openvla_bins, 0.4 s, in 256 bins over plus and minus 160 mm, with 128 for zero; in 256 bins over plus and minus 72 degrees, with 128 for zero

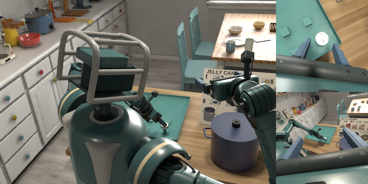R 228 -38 867, -17 -27 95, 98 -17 13, 110. L 111 147 1531, 55 52 66, 53 39 -75, 60. Base. Camera 1876, -8 -86 -51

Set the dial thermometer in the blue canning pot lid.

128 128 128 128 128 128 255 144 140 146 128 128 128 140 128 128 128
